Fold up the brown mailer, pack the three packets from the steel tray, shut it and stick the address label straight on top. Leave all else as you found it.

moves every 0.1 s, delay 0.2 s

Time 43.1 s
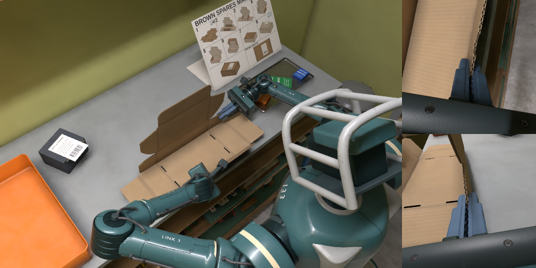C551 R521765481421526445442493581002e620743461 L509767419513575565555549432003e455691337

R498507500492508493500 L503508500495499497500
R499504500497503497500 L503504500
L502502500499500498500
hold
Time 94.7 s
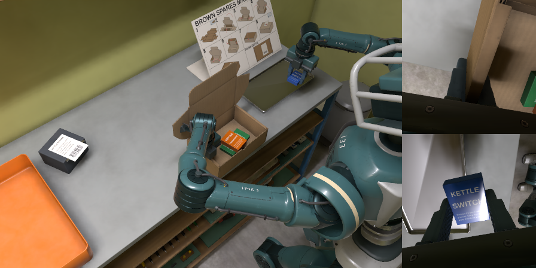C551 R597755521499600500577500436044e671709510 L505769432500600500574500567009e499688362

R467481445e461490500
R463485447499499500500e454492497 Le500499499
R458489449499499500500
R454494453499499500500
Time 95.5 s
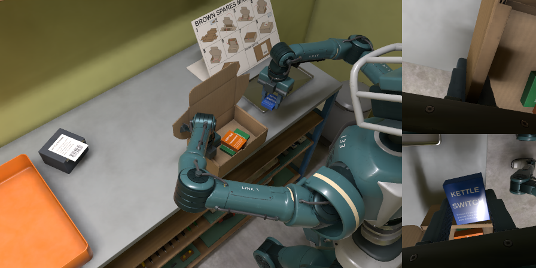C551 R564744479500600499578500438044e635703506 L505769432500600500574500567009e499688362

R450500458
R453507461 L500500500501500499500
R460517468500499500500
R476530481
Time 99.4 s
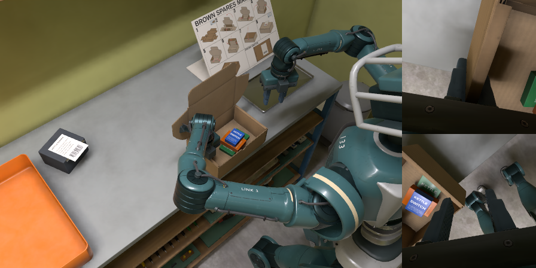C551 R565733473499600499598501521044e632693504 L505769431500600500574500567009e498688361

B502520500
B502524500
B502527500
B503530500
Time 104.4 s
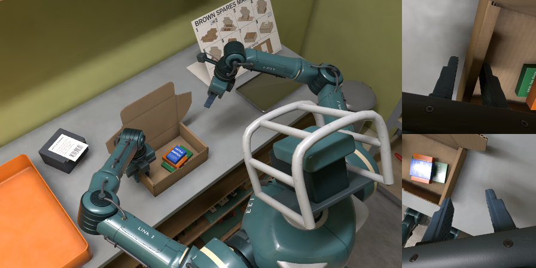C551 R510729471467594503521504598044e599700465 L452771422500600501576499564033e444692351

R478481503498477514500 L484457482519531499500
R477481503498477514500 L483464482521533499500
R477481503499476514500 L482467484521533499500
R478481503499476514500 L481471489521533499500e494512459
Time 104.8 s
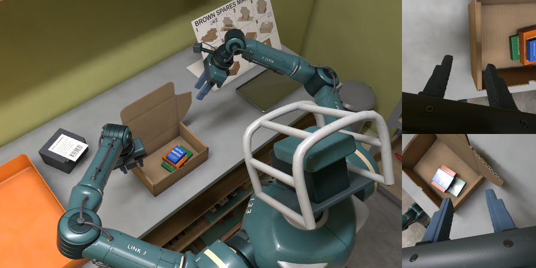C551 R501721472451586486486508599044e596701465 L448750416505598520593488535044e438685331

R478481503498477514500 L481474494521533500500
R478482503498477514500 L480477502521533500500
R479483503499479513500 L478482507520533499500
R486489501500486508500 L476487514521534499500
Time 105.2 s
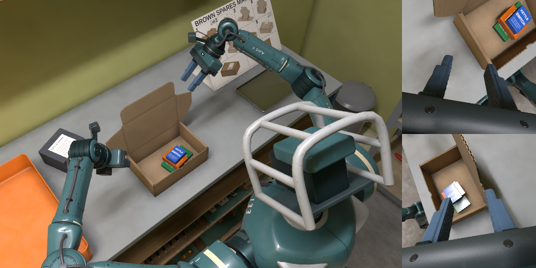C551 R491713473443574465452505588044e585703464 L440737412522588543597483484044e434690313

L477490519521533500500
L485492528518527500500
L493494534513520500500e509505554
L498497525507511500500e509500536
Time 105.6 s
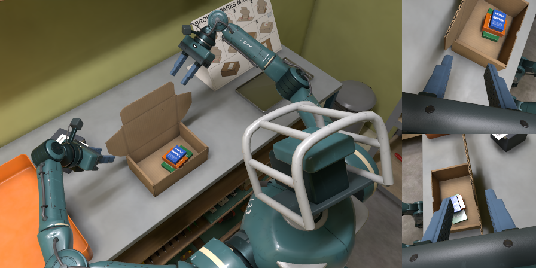C551 R485708474443566452434499576044e574700461 L431731417546573550578493438044e434698320

hold
L499500500501500501500
hold
hold
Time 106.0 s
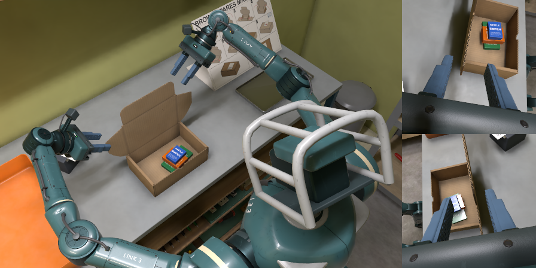C551 R485708474443567452435499576044e574700461 L429729426557567549565501424044e436699335

hold
hold
R501500500
hold
hold
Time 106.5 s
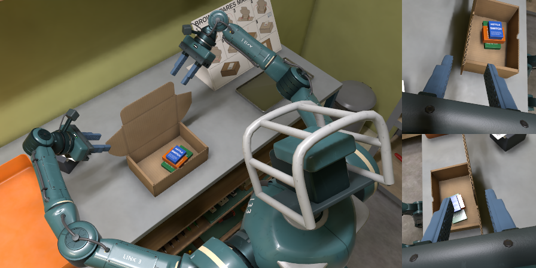C551 R485708474443567452435499576044e574700461 L429729426556567549565502424044e436700335

hold
R495506496500500501486 L507508506500500500486
R490512492 L514516512
R487516489 L517521516
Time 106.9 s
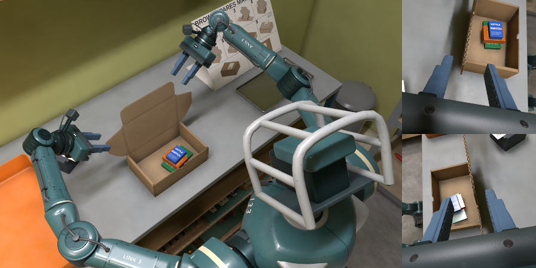C551 R486708474443567452435499576044e574700461 L429729426556567549565502424044e436699335

R486515489 L515519515
R487515489 L510512509
R488514490
R492508493
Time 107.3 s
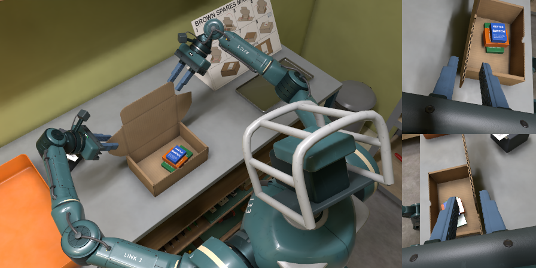C551 R481714470442566452435498576030e573704461 L435736431556567549565502424030e437703337

hold
hold
R501500501500500500470 L501500500500500500470
L500500500
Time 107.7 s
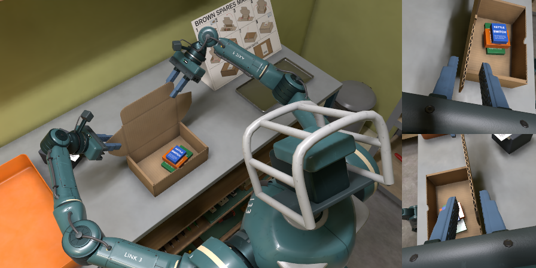C551 R477717467442566452435498576030e572706461 L436738432556567549565502424030e437704337

hold
R500500500
hold
hold
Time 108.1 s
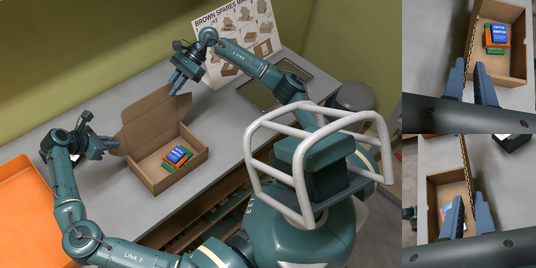C551 R478717467442566452435498576010e572706461 L436737432556567549565502424010e437704337

hold
hold
R501500498506501505500
R503500497513501511500
R504501496518501516500
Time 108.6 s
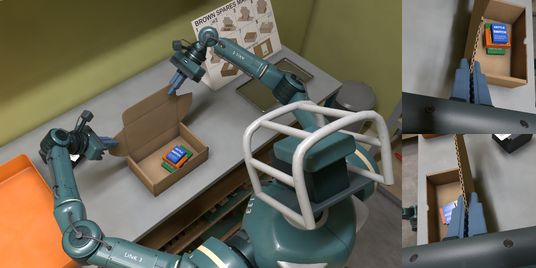C551 R478717467442566452435498576002e572706461 L436737432556567549565502424002e437704337

R505501496521501518500
R505502495524501520500
R506503495526501523500
R505505496529501525500
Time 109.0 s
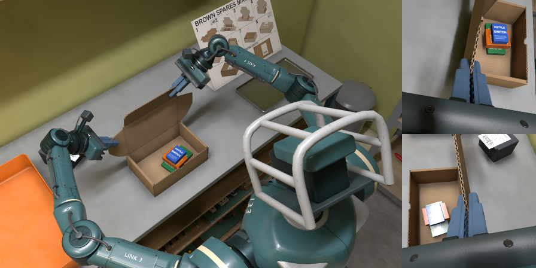C551 R479718465430563467438469572002e584711464 L436737432556567549565502424002e437704337

R505506496530502526500
R505507497531502527500
R504508498532502527500
R503509499532502527500
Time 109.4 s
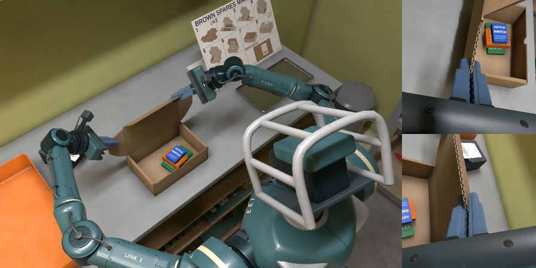C551 R481721462411544488456426551002e601720463 L436737432555567550565502424002e437704337

R503509500531502527500
R502509502529502526500
R501509503527502525500
R499508504525502523500
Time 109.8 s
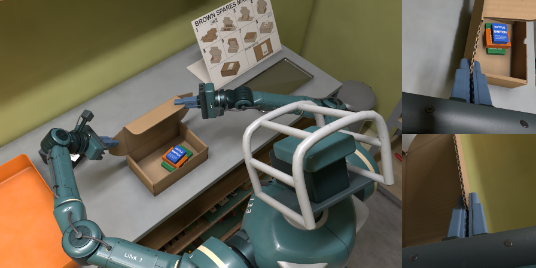C551 R482725461400510500490401511002e611731459 L436737432555567549565502424002e437704337

R499507504522503521500
R499505503519503518500
R499504503514502514500
R500500502502502505500
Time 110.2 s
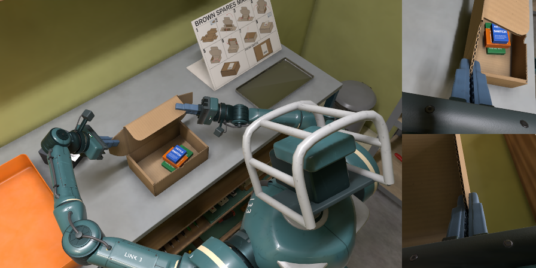C551 R482729461402478498522406475002e610740455 L436737432555567549565502424002e437703337

R501495501490502495500
R502492500482501487500
R502490500478501483534
R501490501476501482500
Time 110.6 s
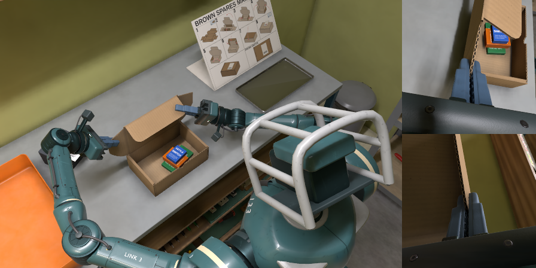C551 R482729461404473497526409469002e609742454 L436737432556567549565502424002e437704337

R500491500476500482500
R499494500479499483500
R503494499483499486500
R519495499490500492500
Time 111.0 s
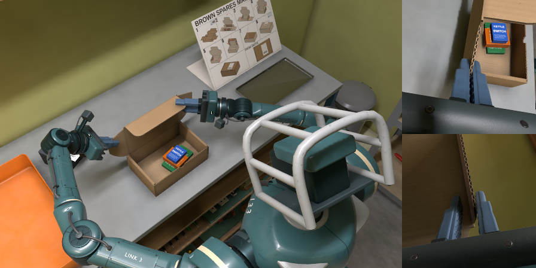C551 R483725461400499502501400500024e611737456 L436737432556567549565502424002e437704337

R536494501495500496508
R537497508491501491500
R526499515484501484500
R512502518479501479500
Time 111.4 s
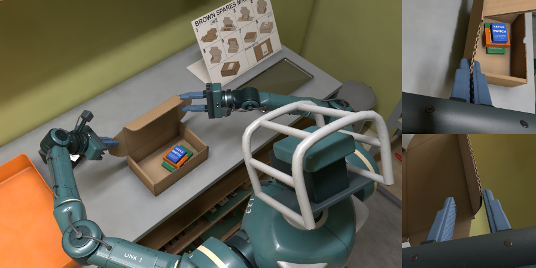C551 R490723461401513501487402517042e618729458 L436737432556567549565502424002e437704337

R504502519478500479500
R501503519478501479500
R501503519478501478500 L500500500
R501504519477501478500
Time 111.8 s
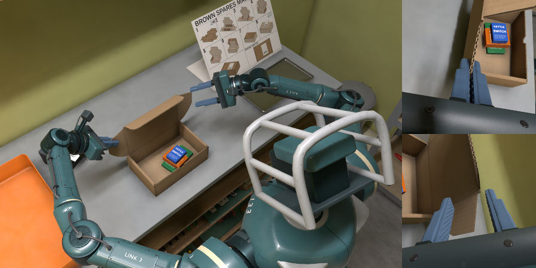C551 R497724468408538496464417542044e620720460 L436737432556567549565502424002e437704337

R500504519477501478500
R501505519478501478500
R501504518478501478486
R498509516478501478500
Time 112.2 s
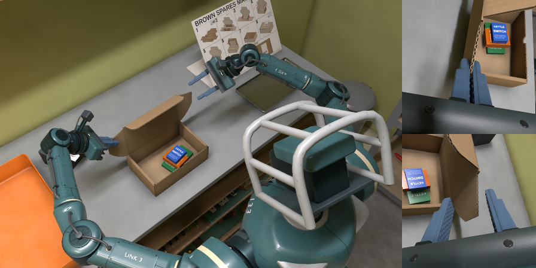C551 R498725476423561481443449565044e607715464 L436737432556567549565502424002e437704337

R494513512480501479500
R490519502487501486500
R487522494494501493500
R485523490
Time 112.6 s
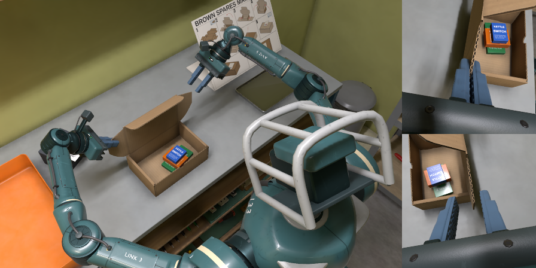C551 R497727483444573460435491575030e587708464 L436737432556567549565502424002e437704337

R485521489500500500470
R491514492
hold
hold
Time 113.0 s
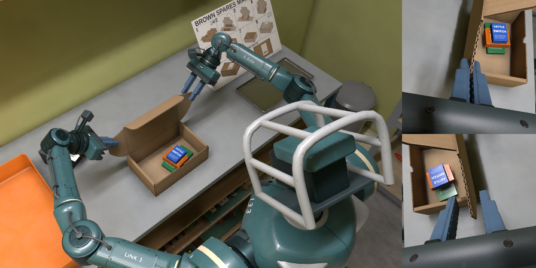C551 R491736479448574456435499576025e581711463 L436737432556567549565502424002e437704337

hold
hold
hold
hold
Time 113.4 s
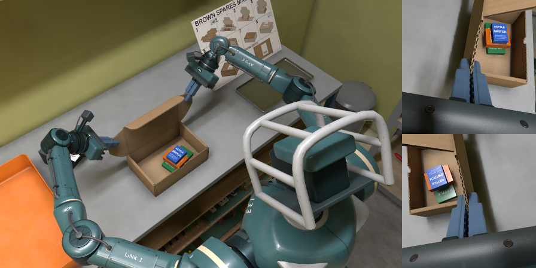C551 R491737479448573456435499576002e581712463 L436737432556567549565502424002e437704337

R501500499500508500500 L501500498500492499500
R502500497500516500500 L503500497500484499500
R504500494500522500500 L505500495500478499500
R504500493499525500500 L506501495500475499500e494489461
R504499492499529500500 L508501495499471499500
